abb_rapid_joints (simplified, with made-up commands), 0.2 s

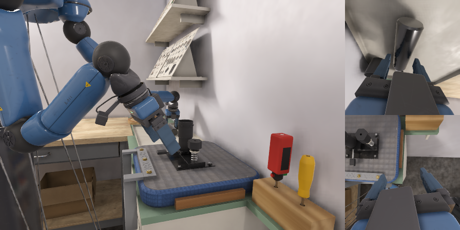R joints 19 2 129 22 -106 -33, 483 -265 219, 47 23 -85, 44 -90 0, 94. L joints 35 36 52 -19 -80 -109, 520 613 58, -7 33 -94, -97 -24 -1, 62. Torso joints 804. Base. Camera 491 -733 368, 3 98 -17, 100 -3 1
T_ROB_R: MoveAbsJ [18.7,2.1,129.3,22.5,-106.3,-33.5], v10, fine, tool0;
T_ROB_R: g_MoveTo 94.0;
T_ROB_L: MoveAbsJ [35.3,35.9,52.0,-18.6,-80.4,-109.4], v10, fine, tool0;
T_ROB_L: g_MoveTo 62.0;
Set_torso [804.3];
Set_base [0.0,0.0,0.0];

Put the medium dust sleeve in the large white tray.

T_ROB_R: MoveAbsJ [18.7,2.1,129.4,22.6,-106.4,-33.5], v10, fine, tool0;
T_ROB_L: MoveAbsJ [35.1,30.4,68.1,-15.8,-90.8,-109.6], v400, fine, tool0;
T_ROB_L: g_MoveTo 88.0;
Set_base [-0.2,0.1,0.0];
